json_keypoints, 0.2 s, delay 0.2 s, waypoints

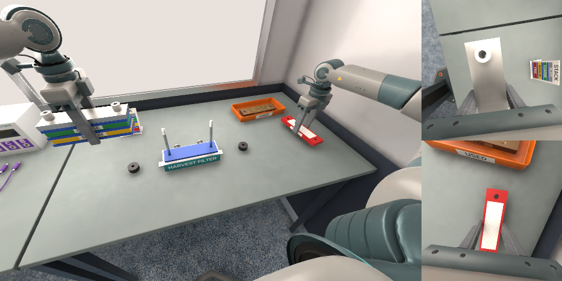R 476 -672 40, 0 0 -100, -4 -100 0, 54. L 614 101 199, 0 0 -100, 98 -19 0, 59. Base. Head -26 43. Camera 132 -39 518, 65 -32 -69, -44 -90 0
{"right": {"points": [475.9, -672.0, 160.4, 477.5, -635.1, 40.5, 474.6, -708.6, 40.4]}, "left": {"points": [614.1, 100.7, 318.7, 652.5, 93.3, 198.6, 575.2, 108.6, 198.8]}, "base": [0.0, 0.0, 0.000], "head": [-0.457, 0.752]}

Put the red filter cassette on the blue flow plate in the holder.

{"right": {"points": [484.3, -609.7, 250.4, 479.2, -577.9, 130.6, 489.9, -640.6, 130.3]}, "left": {"points": [613.1, 101.8, 325.9, 647.1, 95.1, 206.0, 579.8, 108.1, 205.8]}, "base": [-0.1, -0.6, 0.000]}
